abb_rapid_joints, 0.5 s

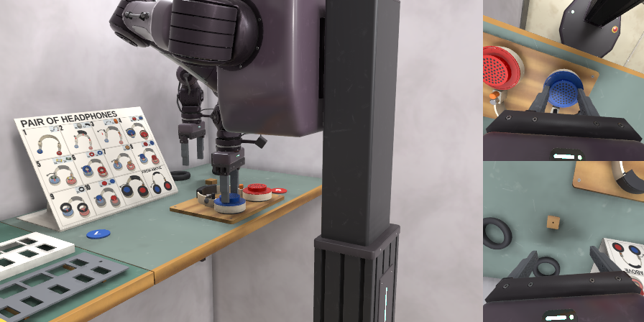R joints 96 41 -114 67 -72 12 102, 581 -335 89, 0 0 -100, -26 96 0, 104. L joints 101 -20 -117 95 -58 8 -141, 290 -139 52, 0 0 -100, -23 97 0, 54. Torso joints 788. Base. Camera -394 803 375, 55 -81 -20, -83 -56 -1
T_ROB_R: MoveAbsJ [95.6,40.9,-114.4,66.7,-72.1,11.6,101.6], vmax, fine, tool0;
T_ROB_R: g_MoveTo 103.6;
T_ROB_L: MoveAbsJ [101.2,-20.1,-117.2,95.2,-58.1,7.5,-141.5], vmax, fine, tool0;
T_ROB_L: g_MoveTo 53.6;
Set_torso [788.2];
Set_base [0.0,0.0,0.0];

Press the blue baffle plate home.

T_ROB_L: MoveAbsJ [101.1,-20.1,-117.3,95.1,-58.1,7.5,-141.5], vmax, fine, tool0;
T_ROB_L: g_MoveTo 69.0;
Set_base [0.1,0.0,0.0];
